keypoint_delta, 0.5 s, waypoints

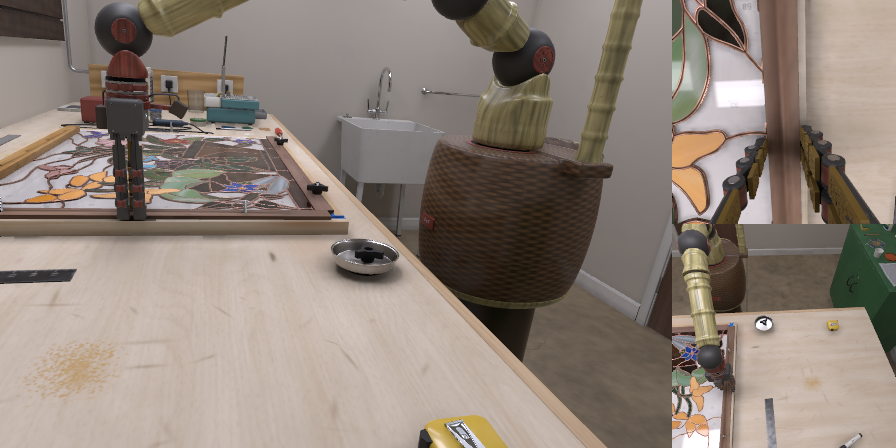R -331 258 790, 0 100 0, 25 0 -97, 37. Camera 1209, 3 32 95, 100 -9 0

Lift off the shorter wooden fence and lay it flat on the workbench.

R504439494502500491499501509
